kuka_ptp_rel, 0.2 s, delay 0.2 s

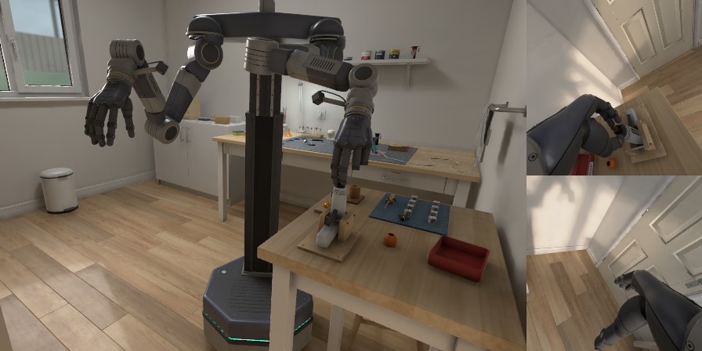R joints 57 36 -37 110 32 -98 -2, 473 -339 212, 0 0 -100, 100 0 0, 96, tips 15 -12 123, 21 106 124, 4 106 125, -13 107 122, -28 104 102. L joints -41 85 104 97 -45 -71 -88, 540 200 151, 0 0 -100, -94 34 0, 20, tips 15 -30 124, 24 -64 125, 6 -65 125, -10 -40 62, -22 -40 56. Torso joints 628. Base. Camera 1178 45 335, -96 -3 -28, -4 100 3

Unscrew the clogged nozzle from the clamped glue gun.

R: PTP_REL {A1 -0.05, A2 0.17, A3 0.07, A4 0.03, A5 0.09, A6 -0.15, A7 0.10}
L: PTP_REL {A1 6.40, A2 -1.25, A3 -2.80, A4 -9.11, A5 -3.00, A6 -10.70, A7 -12.39}
L: GRIP(21.0)
L: SET_ring({ring_x 0.0, ring_y 0.2, ring_z 1.2})
SET_torso({t1 -1.0})
